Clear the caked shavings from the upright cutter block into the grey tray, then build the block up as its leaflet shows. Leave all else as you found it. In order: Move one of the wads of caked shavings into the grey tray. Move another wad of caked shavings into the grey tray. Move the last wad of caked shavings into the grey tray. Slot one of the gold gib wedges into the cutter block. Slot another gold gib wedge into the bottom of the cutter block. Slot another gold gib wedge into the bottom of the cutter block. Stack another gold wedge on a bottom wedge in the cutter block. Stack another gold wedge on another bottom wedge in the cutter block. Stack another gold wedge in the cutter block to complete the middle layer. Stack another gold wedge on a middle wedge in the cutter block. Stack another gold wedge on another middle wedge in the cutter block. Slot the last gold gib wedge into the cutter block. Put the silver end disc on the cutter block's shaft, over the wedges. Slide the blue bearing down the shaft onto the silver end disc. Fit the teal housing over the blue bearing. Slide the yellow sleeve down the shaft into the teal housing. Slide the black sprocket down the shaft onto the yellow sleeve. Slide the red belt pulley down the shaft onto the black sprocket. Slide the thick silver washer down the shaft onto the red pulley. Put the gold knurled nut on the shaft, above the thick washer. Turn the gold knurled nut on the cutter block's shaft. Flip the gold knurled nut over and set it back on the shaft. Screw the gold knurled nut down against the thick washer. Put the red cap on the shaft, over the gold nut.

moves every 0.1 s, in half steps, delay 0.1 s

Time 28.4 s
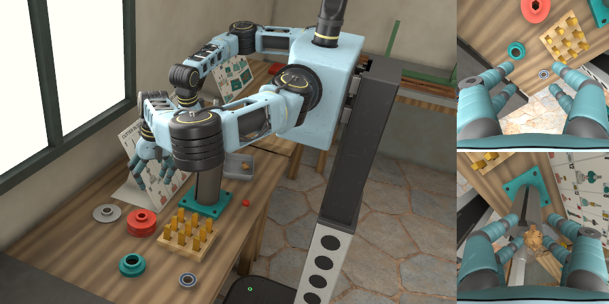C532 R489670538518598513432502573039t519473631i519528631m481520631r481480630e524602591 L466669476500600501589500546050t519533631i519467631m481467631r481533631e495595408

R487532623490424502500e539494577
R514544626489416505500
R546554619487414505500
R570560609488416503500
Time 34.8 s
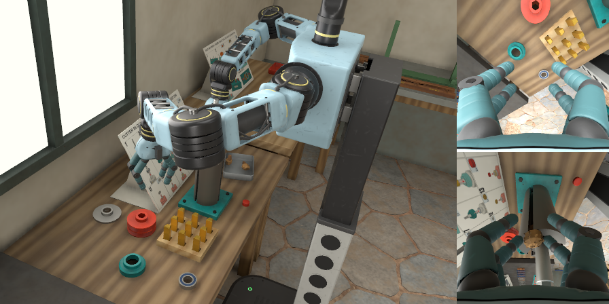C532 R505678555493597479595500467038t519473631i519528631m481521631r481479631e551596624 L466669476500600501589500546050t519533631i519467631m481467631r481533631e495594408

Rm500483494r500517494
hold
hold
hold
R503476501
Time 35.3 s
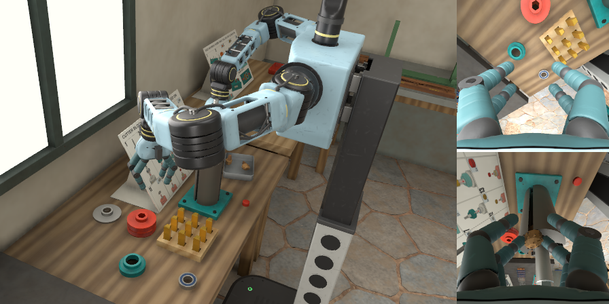C532 R505678555493597479595500467038t519473631i519527631m481519630r481481630e551596624 L466669476500600501589500546050t519533631i519467631m481467631r481533631e495594408

R503456501e506474504 Le498502501
R508446508500498500500
R514452518502494499500
R526474537504488498500
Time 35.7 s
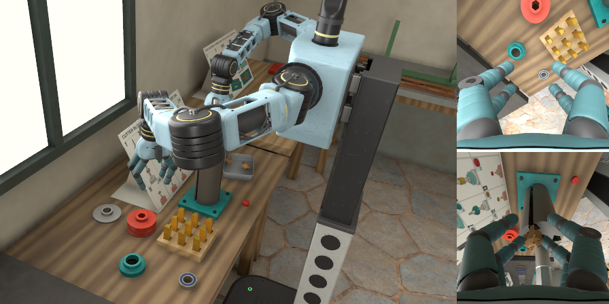C532 R506672556493597479595500468038t519473631i519527631m481519630r481481630e552593625 L466669476500600500589500546050t519533631i519467631m481467631r481533631e495594408

R538496558507482497500
R553530573512474497500
R562556580514470496500
R568580578516468497500
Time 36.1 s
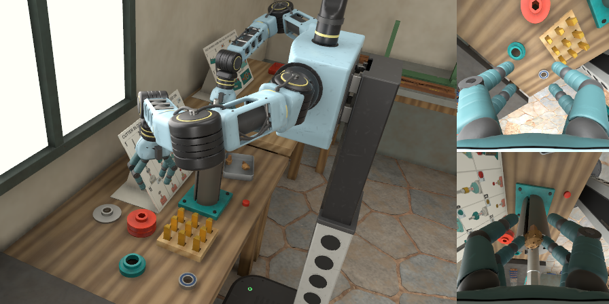C532 R511672565496598482597500478038t519473631i519527631m481519630r481481630e559591629 L466669476500600501589500546050t519533631i519467631m481467631r481533631e495594408

R567594571516468497500e539524516
R565602566516468497500e535536511
R563604562514468498500e536546509
R564606560515470500500e544560507
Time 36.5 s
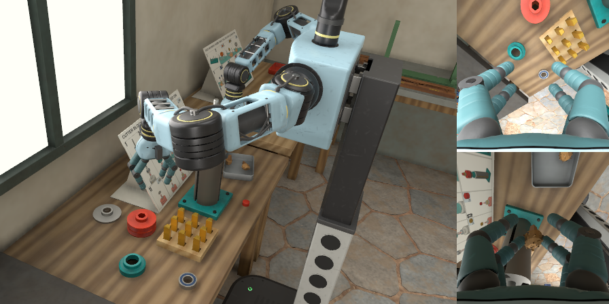C532 R521687576500599490600500495038t519473631i519527631m481519630r481481630e567596632 L466669476500600501589500546050t519533631i519467631m481467631r481533631e495595408

R564608560516470502500e541556504
R564608560516470502500e542556502
R563606556516470502500e534550499
R553600547512476502500
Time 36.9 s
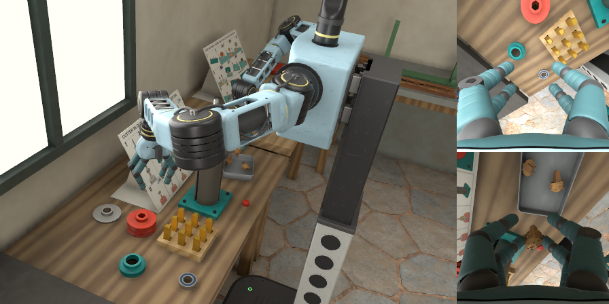C532 R531705586500600498599500512038t519473631i519527631m481519630r481481630e573605633 L466669476500600501589500546050t519533631i519467631m481467631r481533631e495594408

R541592535510480502500
R525584522
R513576510
R506562504
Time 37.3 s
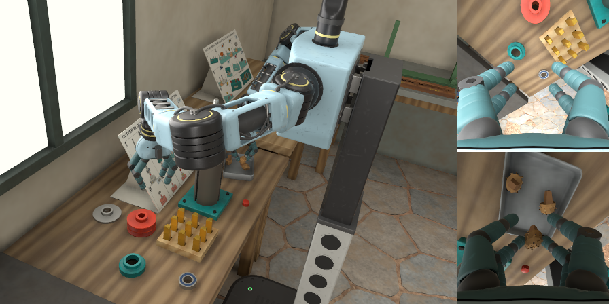C532 R537720592500600503597500522038t519473631i519527631m481519630r481481630e575611632 L466669476500600500589500546050t519533631i519467631m481467631r481533631e495594408

R504546500
hold
R502512499
hold
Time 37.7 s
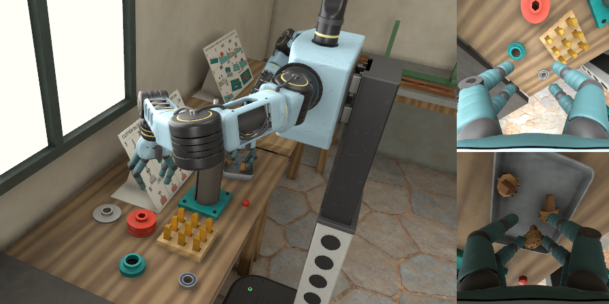C532 R537727592500600503597500523038t519473631i519527631m481519630r481481630e573616630 L466669476500600500589500546050t519533631i519467631m481467631r481533631e495594408

hold
hold
Rm500488496r500513496 Lt500494500i500505501m500505501r500494500
Rm500496499r500504499 Lt500497499i500504500m500504500r500495499
Rt500499500i500501500m500501500r500499500 Lt500487497i500520496m500520496r500479495
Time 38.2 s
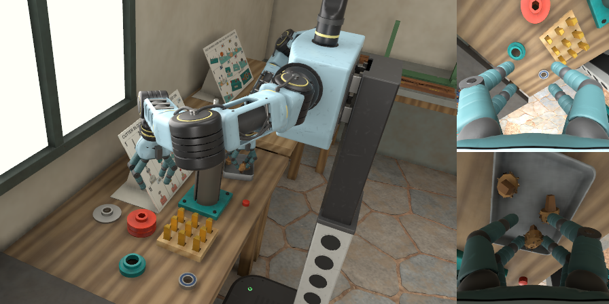C532 R537727592499600503597500523038t519473631i519527631m481519630r481481630e572616629 L466669476500600500589500546046t519531631i519468631m481468631r481531632e495594408

Rt500496500i500504500m500503500r500497500 Lt500495500i500505500m500505500r500494500
Rm500504500r500496500 Lt500496501i500504501m500504501r500496501
Ri500502500 Lt500498500i500504500m500504500r500496500
Rt500499500m500507500r500493500 Lt500485495i500523492m500523492r500477491
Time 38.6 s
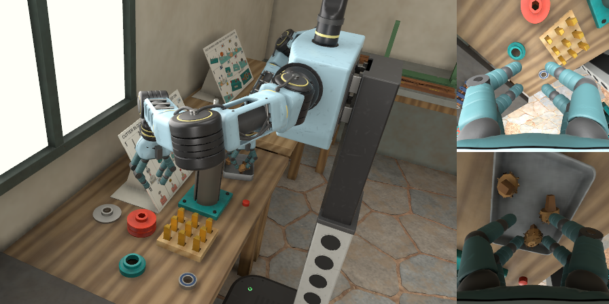C532 R537727592499600503597500523044t519470631i519530631m481522630r481478631e572616629 L466669476500600500589500546031t519524631i519477631m481477631r481522631e495594408

Lt500494499i500509498m500509498r500492498
Rt500501500m500506501r500494500 L504502500500502500500t500502502i500495502m500495502r500506502
L519514509497510499500t500508503
R502496499 L539530520495522498500
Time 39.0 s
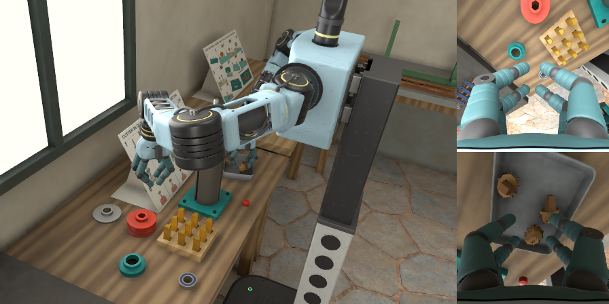C532 R537727592499600503597500523045t519470631i519530631m481528631r481471631e572616629 L466669476500600500589500545017t519519630i519485629m481485629r481514629e495594408

R502474499m500501500 L562550534492534497500i500495501m500495501
R502446499 L581564544490544496500
R501416497497500499500 L593574550488550497500
R501400493496500500500 L599578554488554498500
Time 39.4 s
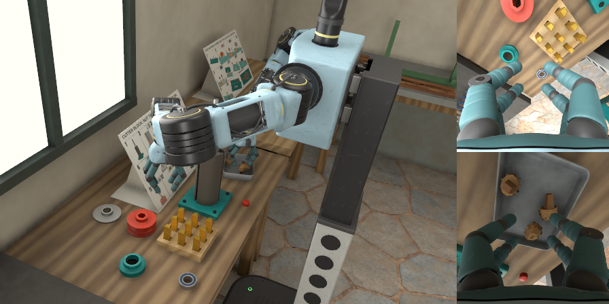C532 R537722592499600503597500523044t519470631i519530631m481530631r481470631e574615630 L475677482502600495596500528029t519522631i519478631m481478631r481522631e490596412

R502406490495500498500 L601580553488554498500e443534591
R502424490495500498500 L601580555488556498500e446542603
R501452493 L601580555489554500500e452548618
L599578554489554500500
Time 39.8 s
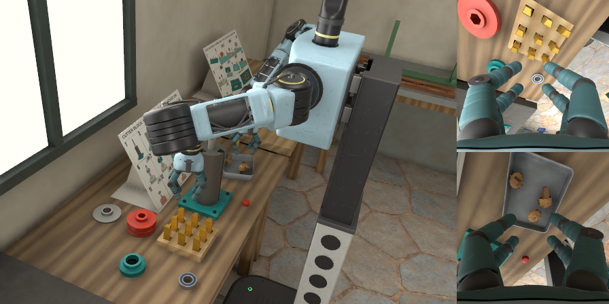C532 R537708591500600501597500522044t519470631i519530631m481530631r481470631e580608633 L490690490500599488600500498029t519522631i519477631m481477631r481522631e481601426

L594576554490552502500
L587570552490548502500
L573558545492540501500
L555542533496530502500
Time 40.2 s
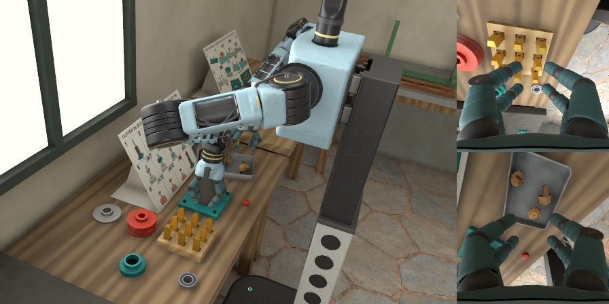C532 R537707591500600500597500523044t519470631i519530631m481530631r481470631e581606634 L505702499495598482596500471029t519522631i519477631m481477631r481522631e476611447

L534526518498518501500
L517512508
L507504501
hold
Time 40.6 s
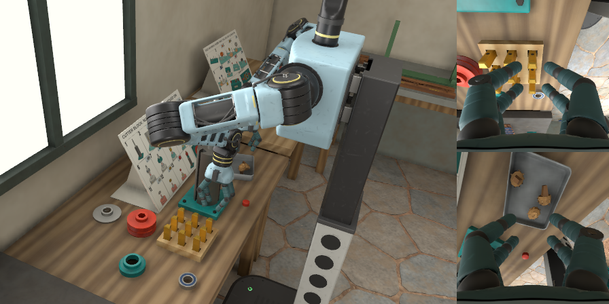C532 R537706591500600500597500523044t519470631i519530631m481530631r481470631e581606634 L510706502492598480592500461029t519522631i519477631m481477631r481522631e477616457

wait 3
L500500496
hold
hold
L500500496
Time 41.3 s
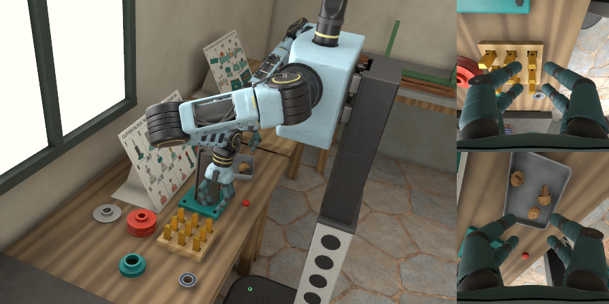C532 R537707591500600500597500523044t519470631i519530631m481530631r481470631e581606634 L510706502492598481592500461029t519522631i519477631m481477631r481522631e477616457

hold
hold
hold
L501524502
L502548504
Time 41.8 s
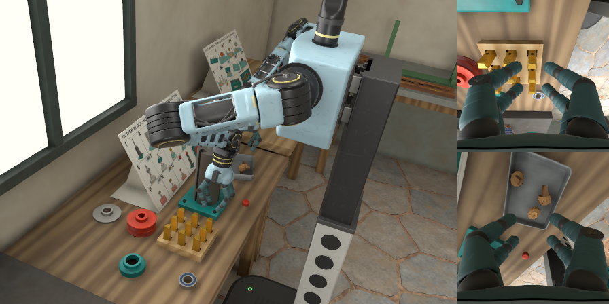C532 R537706591500600500597500523044t519470631i519530631m481530631r481470631e581606634 L510707502492598481592500461029t519522631i519477631m481477631r481522631e477616456

L502568504
L502574504
L501566502
L502550499
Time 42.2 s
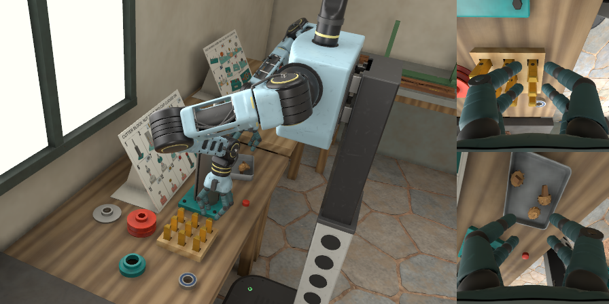C532 R537706591500600500597500523044t519470631i519530631m481530631r481470631e581606634 L510717503492598480592499461029t519522631i519477631m481477631r481522631e479621459

L501530497
hold
hold
hold
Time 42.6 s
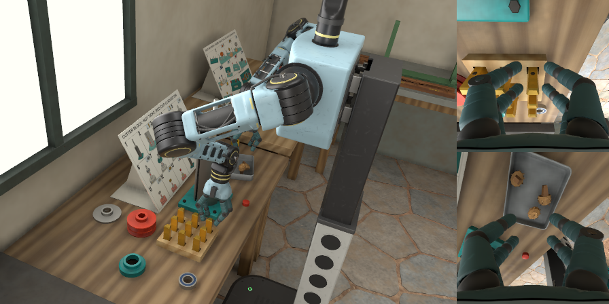C532 R537706591500600500597500523044t519470631i519530631m481530631r481470631e581606634 L510722503492598481592500461029t519522631i519477631m481477631r481522631e480625461

hold
Lt500497500i500503500m500510500r500489499
Lm500517494r500483494
Lm500517494r500483494
Lm500517493r500484493
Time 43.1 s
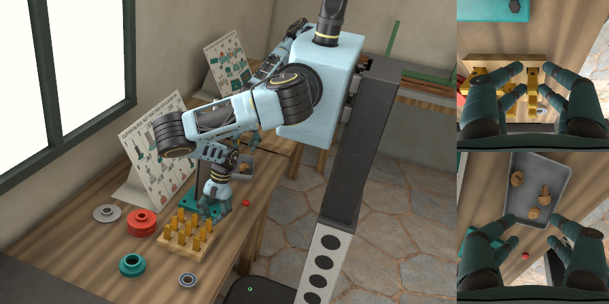C532 R537707591500600500597500523044t519470631i519530631m481530631r481470631e581606634 L510722503492598481592500461024t519520631i519480631m481485630r481515630e480625460

Lm500516493r500484493
hold
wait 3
L502478499
L502454499
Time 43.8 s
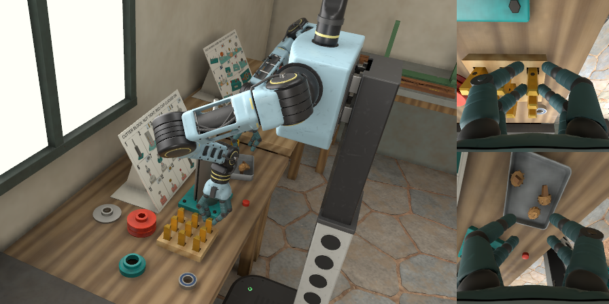C532 R537706591500600500597500523044t519470631i519530631m481530631r481470631e581606634 L510722502492598481592500461023t519519631i519480631m481485630r481514630e480625460

L502424499
L503406501500506500500
L508392509500526500500
L515386520500548500500
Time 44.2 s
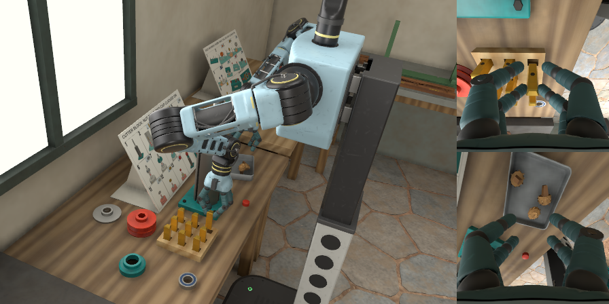C532 R537707591500600500597500523044t519470631i519530631m481530631r481470631e581606634 L510713503492598481592500460023t519519631i519480631m481485630r481514630e478620458

L520380533500570500500
L524378542500584500500
L524378551498592501500
L524380557497596499500
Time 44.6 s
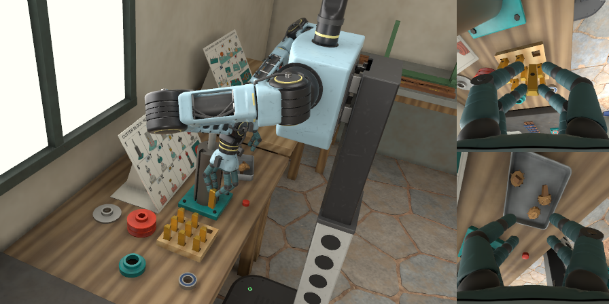C532 R537707591500600500597500523044t519470631i519530631m481530631r481470631e581606634 L512694507487598486575501434023t519519631i519480631m481485630r481514630e475609462

L523382564497596499500
L523384569497598499500
L525390574498600501500
L526398578498602501500
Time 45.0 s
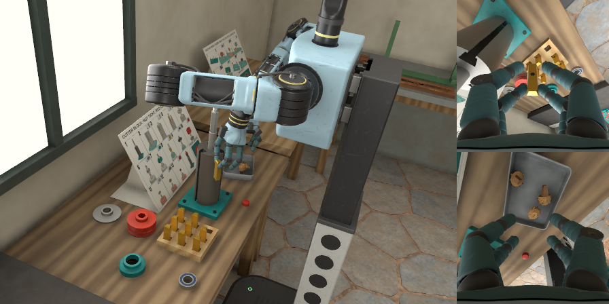C532 R537707591500600500597500523044t519470631i519530631m481530631r481470631e581606634 L515675518482598494532500405023t519519631i519480631m481485630r481514630e474596470

L524418577499596503500
L518440573501586502500
L507470558503564501500
L497498540503542501500
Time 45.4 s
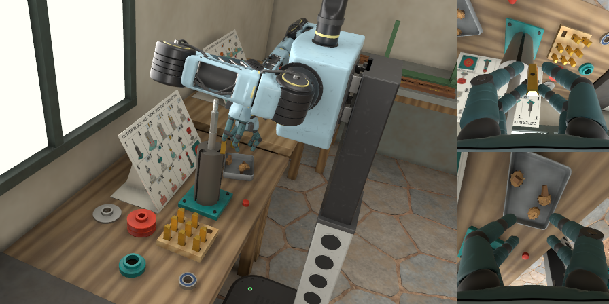C532 R537707591500600500597500523044t519470631i519530631m481530631r481470631e581606634 L519661530480598503479499402023t519519631i519480631m481485630r481514630e477587478

L489520524503524501500
L486530513
L490524507
L496514502500500500500
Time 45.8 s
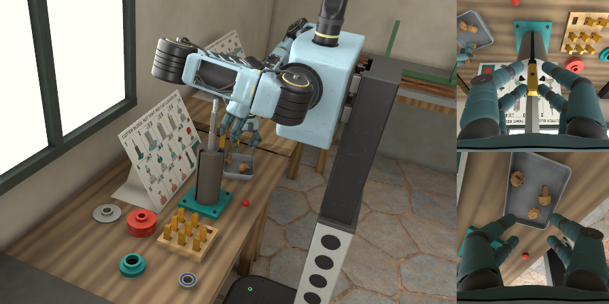C532 R537707591500600500597500523044t519470631i519530631m481530631r481470631e581606634 L518663536481598508461500408023t519519631i519480631m481485630r481514630e477587479

L499504498
hold
hold
L500506496
L500514496
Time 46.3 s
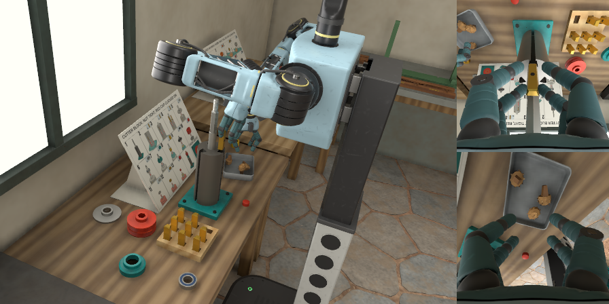C532 R537707591500600500597500523044t519470631i519530631m481530631r481470631e581606634 L517665537481598507461499408023t519519631i519480631m481485630r481514630e477588480

L500520496
L501524497
L501534497502500499500
L501542497
